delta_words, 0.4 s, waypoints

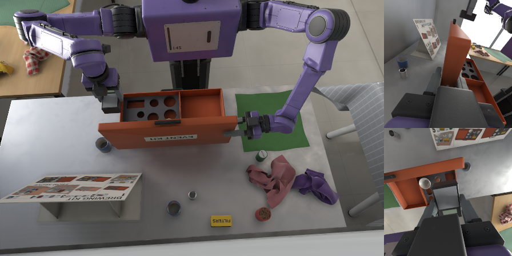R -274 734 435, -1 100 0, -100 -1 -6, 56. L 121 889 387, -98 19 -4, -6 -7 100, 34. Base. Camera 1111, -1 92 40, 100 1 0

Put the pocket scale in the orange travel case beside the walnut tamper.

R left 4 down 49 away 2 tipaway 0 close 6 L right 2 down 8 near 28 tipaway 10 tipleft 1 close 1 B500500500
